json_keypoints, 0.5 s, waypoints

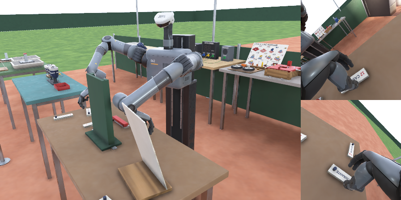R 468 -378 52, -2 -1 -100, 82 -57 -1, 43, tips 16 17 124, 26 77 124, 6 77 124, -13 40 66. L 545 192 52, -1 -1 -100, 95 -30 -1, 44, tips 16 -16 124, 26 -77 125, 6 -77 125, -13 -40 67. Base. Camera 1345 895 612, -73 -60 -34, -63 78 -3
{"right": {"points": [469.8, -377.7, 172.2, 441.7, -360.2, 52.6, 493.5, -396.5, 51.8], "thumb": [16.3, 17.1, 123.5], "index": [26.3, 76.8, 124.4], "middle": [5.6, 77.0, 124.2], "ring": [-13.1, 40.3, 66.4]}, "left": {"points": [546.8, 192.9, 171.9, 576.0, 182.5, 51.6, 515.0, 201.8, 52.2], "thumb": [16.5, -16.3, 123.7], "index": [26.3, -76.7, 124.5], "middle": [5.6, -77.0, 124.6], "ring": [-13.1, -40.4, 66.6]}, "base": [0.0, 0.0, 0.000]}

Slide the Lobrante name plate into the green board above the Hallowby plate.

{"right": {"points": [469.8, -375.3, 154.9, 442.0, -357.7, 35.2, 493.8, -394.1, 34.6], "thumb": [16.4, 17.0, 123.5], "index": [26.0, 77.0, 124.4], "ring": [-13.3, 39.9, 65.7]}, "left": {"points": [546.7, 192.8, 171.9, 575.8, 182.5, 51.6, 514.8, 201.8, 52.2], "thumb": [16.6, -16.9, 123.7], "index": [25.8, -76.7, 124.5], "ring": [-13.1, -40.4, 66.7]}, "base": [-0.1, 0.0, 0.000]}
